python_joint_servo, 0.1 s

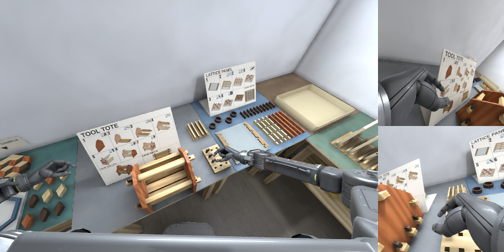R joints 45 52 -93 83 4 26 116, 441 -129 103, -25 82 -51, 96 29 0, 9, tips 12 24 105, 13 55 105, 6 37 62, -8 34 55, -18 33 50. L joints -24 83 -29 66 16 70 125, 331 484 200, 7 -94 -33, -99 -11 9, 8, tips 12 -25 105, 13 -53 105, 5 -36 62, -8 -33 56, -18 -33 50. Torso joints 923. Base. Camera 129 3 737, 63 1 -78, 2 -100 0
right.servo_j([0.778, 0.909, -1.619, 1.451, 0.065, 0.448, 2.020])
right.gripper.move(0.009)
right.move_thumb(0.012, 0.024, 0.105)
right.move_index(0.013, 0.055, 0.105)
right.move_middle(0.006, 0.037, 0.062)
right.move_ring(-0.008, 0.034, 0.055)
right.move_little(-0.018, 0.033, 0.050)
left.servo_j([-0.414, 1.440, -0.502, 1.146, 0.272, 1.213, 2.175])
left.gripper.move(0.008)
left.move_thumb(0.012, -0.025, 0.105)
left.move_index(0.013, -0.053, 0.105)
left.move_middle(0.005, -0.036, 0.062)
left.move_ring(-0.008, -0.033, 0.056)
left.move_little(-0.018, -0.033, 0.050)
torso.move(0.923)
base.move(0.000, 0.000, 0.000)

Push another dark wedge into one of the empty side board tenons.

right.servo_j([0.787, 0.815, -1.651, 1.216, 0.050, 0.569, 2.037])
right.gripper.move(0.008)
right.move_index(0.013, 0.054, 0.105)
left.servo_j([-0.415, 1.441, -0.502, 1.146, 0.273, 1.215, 2.174])
left.gripper.move(0.007)
left.move_thumb(0.012, -0.025, 0.104)
left.move_ring(-0.008, -0.033, 0.055)
